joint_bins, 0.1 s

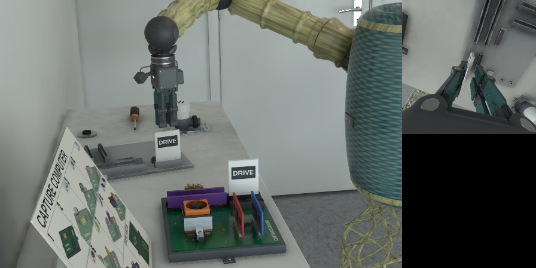R joints 117 39 71 111 -71 -82 56, 674 -95 141, 0 0 -100, 20 -98 0, 19. Torso joints 521. Camera 766 1523 626, -11 -94 -31, -99 12 -3

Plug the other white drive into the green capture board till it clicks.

127 128 127 128 127 130 128 44 128
